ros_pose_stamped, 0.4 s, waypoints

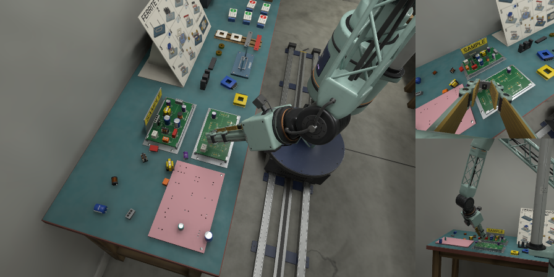R 466 581 92, 65 -18 -74, -53 -81 -27, 33. Base. Camera 418 1045 772, 9 -54 -84, -96 -28 7
pose: {position: {x: 0.4663, y: 0.5814, z: 0.0919}, orientation: {x: -0.879, y: 0.310, z: -0.361, w: 0.026}}
gripper: {position: 0.0331}
base: {forward: 0.0000, left: 0.0000, turn_left: 0.000}

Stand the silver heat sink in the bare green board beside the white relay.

pose: {position: {x: 0.4751, y: 0.5693, z: 0.0847}, orientation: {x: -0.882, y: 0.176, z: -0.438, w: 0.011}}
gripper: {position: 0.0234}
base: {forward: 0.0000, left: -0.0001, turn_left: 0.000}
